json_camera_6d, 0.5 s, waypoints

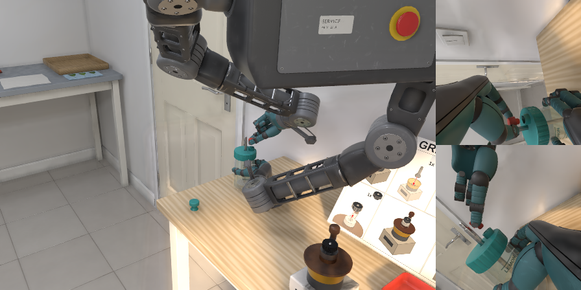R 86 70 1221, -55 -12 83, 83 -23 51, 59, tips 15 10 124, 21 83 125, 4 84 125, -12 85 121. L 108 -19 1184, -76 53 38, -17 40 -90, 5, tips 17 -32 125, 15 -60 126, 6 -44 67, -10 -42 60. Base. Camera 635, 1 -91 -41
{"right": {"position": [0.086, 0.070, 1.221], "rotation": [-0.131, -0.965, -0.226, 0.827, -0.232, 0.512], "gripper": 0.059, "thumb": [0.015, 0.010, 0.124], "index": [0.021, 0.083, 0.125], "middle": [0.004, 0.084, 0.125], "ring": [-0.012, 0.085, 0.121]}, "left": {"position": [0.108, -0.019, 1.184], "rotation": [0.633, 0.744, 0.214, -0.171, 0.404, -0.899], "gripper": 0.005, "thumb": [0.017, -0.032, 0.125], "index": [0.015, -0.060, 0.126], "middle": [0.006, -0.044, 0.067], "ring": [-0.010, -0.042, 0.060]}, "base": [0.000, 0.000, 0.000]}

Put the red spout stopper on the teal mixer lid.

{"right": {"position": [0.085, 0.070, 1.221], "rotation": [-0.130, -0.966, -0.225, 0.827, -0.231, 0.512], "gripper": 0.044, "thumb": [0.016, 0.029, 0.122], "index": [0.021, 0.073, 0.124], "middle": [0.004, 0.079, 0.124], "ring": [-0.012, 0.083, 0.121]}, "left": {"position": [0.110, -0.012, 1.187], "rotation": [0.609, 0.762, 0.218, -0.172, 0.396, -0.902], "gripper": 0.000, "thumb": [0.017, -0.038, 0.123], "index": [0.016, -0.053, 0.124], "middle": [0.006, -0.043, 0.067], "ring": [-0.010, -0.042, 0.060]}, "base": [0.000, 0.000, 0.000]}
